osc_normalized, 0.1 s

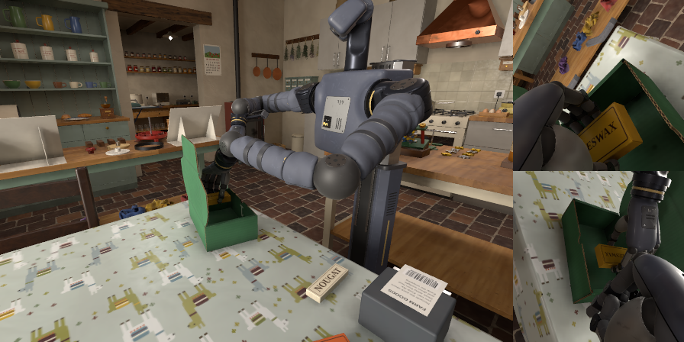R 400 -192 166, 0 0 -100, 54 84 0, 0, tips 21 44 80, 18 47 124, 6 43 75, -10 40 66, -22 39 60. L 526 -61 91, 20 1 -98, -5 100 0, 46, tips 15 -18 124, 21 -79 125, 4 -80 125, -12 -79 121, -27 -76 109. Base. Camera 699 728 433, -35 -88 -30, -93 38 -1

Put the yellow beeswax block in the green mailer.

[0.000, 0.000, 0.000, 0.000, 0.000, 0.000, 1.00, 0.000, 0.000, 0.000, 0.000, 0.000, 0.000, 0.000, 0.000, 0.000, 0.000, 0.000, 0.000, 0.000, 0.000, 0.000, 0.000, 0.002, -0.123, 0.000, 0.000, 0.000, 0.36, 0.000, 0.000, 0.000, 0.000, 0.000, 0.000, 0.000, 0.000, 0.000, 0.000, 0.000, 0.000, 0.000, 0.000, 0.000, 0.000, 0.000, 0.000]
